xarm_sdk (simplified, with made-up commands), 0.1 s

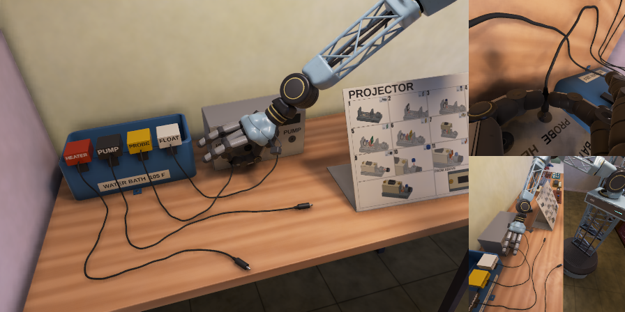R 824 -173 57, 60 39 -70, 40 61 68, 4, tips 0 -16 158, 30 95 176, 0 11 161, -30 96 176. Camera 403 503 617, 42 -71 -56, -88 -47 -7
arm.set_servo_cartesian([824.1, -173.4, 56.9, 136.0, 12.3, 135.3])
arm.set_gripper_position(21)
arm.move_thumb(0.0, -16.1, 158.5)
arm.move_index(30.3, 95.3, 176.3)
arm.move_middle(0.0, 11.0, 160.6)
arm.move_ring(-30.3, 95.8, 176.0)

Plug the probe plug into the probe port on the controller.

arm.set_servo_cartesian([828.3, -177.4, 58.5, 135.7, 12.4, 135.1])
arm.set_gripper_position(0)
arm.move_thumb(0.0, -0.4, 148.4)
arm.move_index(30.3, 95.2, 176.4)
arm.move_middle(0.0, -13.7, 143.1)
arm.move_ring(-30.3, 95.9, 176.0)
